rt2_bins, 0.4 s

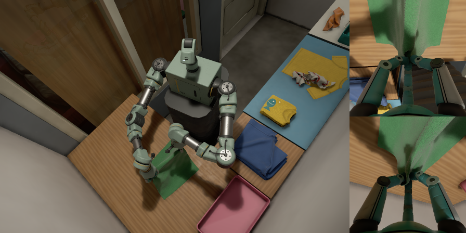R 622 8 943, 12 1 -99, 28 96 4, 5, tips 0 -9 147, 10 6 146, -9 7 146. L 384 78 943, 3 -1 -100, 24 -97 2, 1, tips 0 15 145, 5 -3 145, -4 -1 147. Base. Camera 674 439 2204, -32 -35 -88, -50 85 -16

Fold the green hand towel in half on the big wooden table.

0 130 138 163 132 119 118 200 128 128 128 128 128 128 128 128 128 133 147 164 127 124 119 198 128 128 128 128 128 128 128 128 128 128 128 128
